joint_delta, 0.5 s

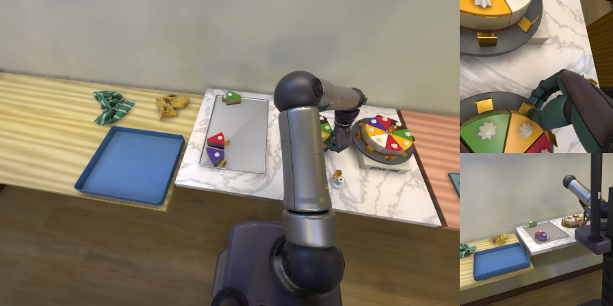R joints -13 62 -51 81 34 63 95, 554 -193 50, 24 26 -93, -66 -66 -36, 6, tips 14 36 124, 23 57 125, 6 57 125, -10 41 62, -22 40 55. Torso joints 729. Base. Camera 12 164 740, 53 8 -85, 15 -99 0

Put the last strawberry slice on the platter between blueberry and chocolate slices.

R360404483581441490472501t501499500i500500500m500501500r500499503l501500503 B500500500
